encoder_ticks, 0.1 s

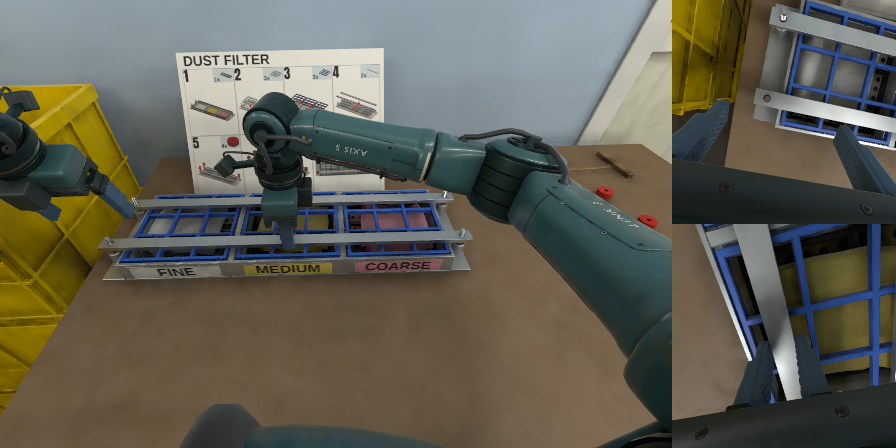R joints 77 19 -77 80 -104 96 -16, 514 -64 59, 0 0 -100, 96 -26 0, 22. L joints 97 46 -93 92 -95 75 31, 569 217 144, 32 -10 -94, -27 -96 1, 100. Torso joints 267. Base. Head -17 43. Camera 109 -24 460, 70 -22 -68, -29 -96 0
2928,2262,1168,2958,870,3142,1869,22,3148,2573,994,3092,967,2898,2406,100,267,0,0,2048,1853,2536

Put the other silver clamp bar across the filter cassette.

2927,2266,1171,2962,871,3139,1869,18,3148,2573,994,3093,967,2898,2407,100,267,0,0,2048,1853,2536
